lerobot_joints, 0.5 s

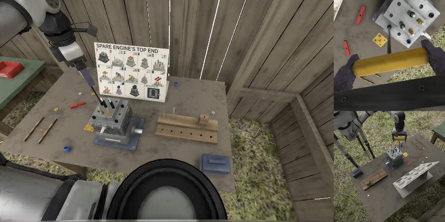R joints -87 112 82 96 67 94 -141, 648 291 354, 1 -1 -100, -77 -64 0, 99. Torso joints 662. Base. Head 0 54. Camera 243 0 694, 59 0 -81, 0 -100 0
{"j1.pos": -87.4, "j2.pos": 112.3, "j3.pos": 82.2, "j4.pos": 96.0, "j5.pos": 66.6, "j6.pos": 94.4, "j7.pos": -141.1, "grip.pos": 90, "t1.pos": 661.8, "forward.pos": 0.0, "left.pos": 0.0, "turn_left.pos": 0.0, "pan.pos": 0.0, "tilt.pos": 54.1}

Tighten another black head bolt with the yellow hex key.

{"j1.pos": -87.7, "j2.pos": 111.7, "j3.pos": 82.9, "j4.pos": 97.1, "j5.pos": 67.3, "j6.pos": 93.5, "j7.pos": -141.4, "grip.pos": 81, "t1.pos": 661.8, "forward.pos": -0.1, "left.pos": 0.2, "turn_left.pos": 0.0, "pan.pos": 0.0, "tilt.pos": 54.1}
